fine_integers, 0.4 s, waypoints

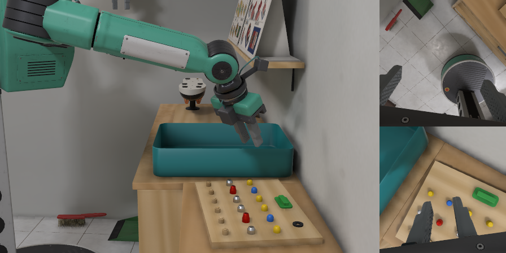R 327 -767 145, 49 7 -87, 14 -99 -1, 28. L 552 371 437, 0 0 -100, 0 -100 0, 110. Base. Camera -349 -1546 431, 53 81 -24, 84 -55 0
32664,-76721,14516,-29883,-2032,-7987,2821,55175,37086,43731,31413,-2,-30,11000,0,0,0

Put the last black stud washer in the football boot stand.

30466,-90990,9865,-29875,-2398,-7858,2821,55160,37080,43740,31410,-1,-15,11000,-1,2,-1
